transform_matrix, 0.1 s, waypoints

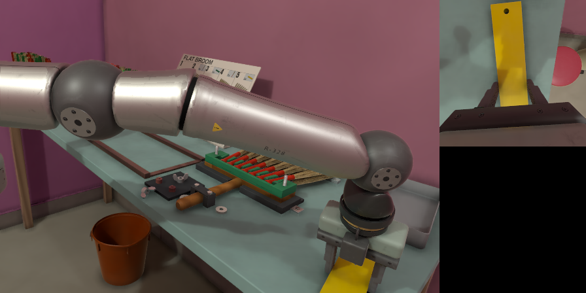R 798 -129 18, 17 20 -97, 76 -65 0, 57. Camera 513 -521 373, 13 93 -34, 99 -11 8
matrix: 0.625 0.762 0.170 0.798 0.736 -0.648 0.197 -0.129 0.260 0.002 -0.966 0.018; gripper: 0.057

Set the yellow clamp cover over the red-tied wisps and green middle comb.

matrix: 0.550 0.820 0.160 0.795 0.793 -0.572 0.209 -0.118 0.263 0.012 -0.965 0.065; gripper: 0.047
